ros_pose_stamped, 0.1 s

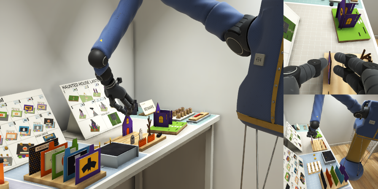R 367 -791 125, -54 -31 -78, -56 83 5, 12, tips 0 -18 176, 15 17 178, -15 17 178. Base. Camera 1143 1126 551, -41 -90 -17, -91 41 0
pose: {position: {x: 0.3669, y: -0.7905, z: 0.1248}, orientation: {x: 0.283, y: -0.900, z: 0.071, w: 0.323}}
gripper: {position: 0.0121}
thumb: {thumb_x: 0.0000, thumb_y: -0.0180, thumb_z: 0.1762}
index: {index_x: 0.0152, index_y: 0.0165, index_z: 0.1777}
middle: {middle_x: -0.0152, middle_y: 0.0165, middle_z: 0.1780}
base: {forward: 0.0000, left: 0.0000, turn_left: 0.000}

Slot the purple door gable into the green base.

pose: {position: {x: 0.3667, y: -0.7904, z: 0.0989}, orientation: {x: 0.283, y: -0.901, z: 0.071, w: 0.322}}
gripper: {position: 0.0117}
thumb: {thumb_x: 0.0000, thumb_y: -0.0181, thumb_z: 0.1761}
index: {index_x: 0.0152, index_y: 0.0163, index_z: 0.1777}
middle: {middle_x: -0.0152, middle_y: 0.0166, middle_z: 0.1780}
base: {forward: 0.0000, left: 0.0000, turn_left: -0.001}
